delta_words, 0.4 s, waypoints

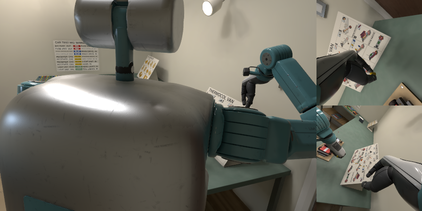R 355 268 776, 0 100 0, 0 0 100, 8, tips 16 30 124, 15 63 125, 7 44 75. L 173 487 916, -7 94 34, -98 0 -22, 2, tips 16 -34 125, 16 -57 126, 6 -44 67. Base. Camera 600, 1 35 94, 100 -4 0

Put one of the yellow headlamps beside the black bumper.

R right 1 tipaway 0 close 1t500500500i500501500m500500500 L right 1 tipaway 0 close 2t501494499i501505499m500500500 B497392641
